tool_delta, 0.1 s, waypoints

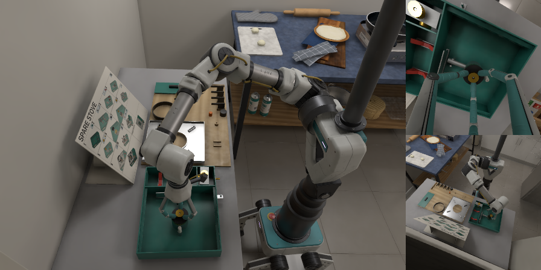R -46 874 420, 0 100 0, -9 0 -100, 28, tips 0 -21 199, 17 10 199, -17 10 200. Base. Camera 963, 3 75 66, 100 -4 0

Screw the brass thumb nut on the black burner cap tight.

R501500500500500499504t500499500i502501500m498500500 B500500500
